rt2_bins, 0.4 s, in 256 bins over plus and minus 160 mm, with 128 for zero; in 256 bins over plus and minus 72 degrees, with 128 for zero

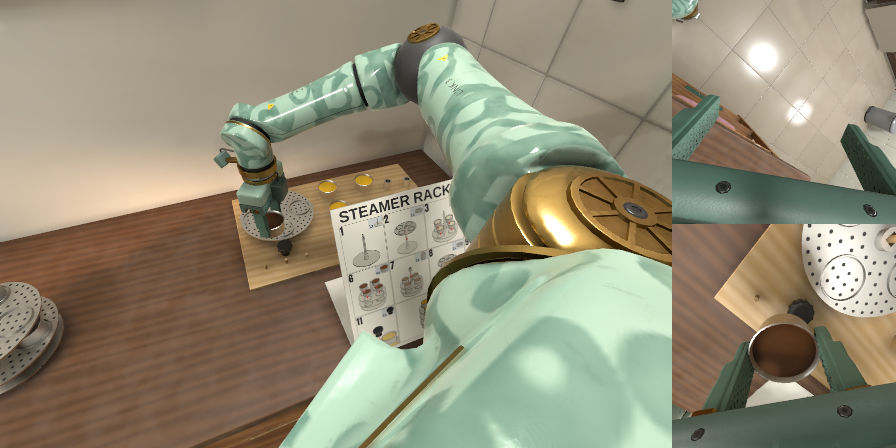R 478 -354 138, -1 -2 -100, 40 -92 1, 53. L 351 212 327, -19 47 -86, 4 88 48, 110. Base. Head -53 46. Camera 91 -61 609, 41 -56 -72, -80 -60 0

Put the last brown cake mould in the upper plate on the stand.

0 128 127 128 128 128 128 143 128 127 128 128 128 128 0 139 144 133 128 128
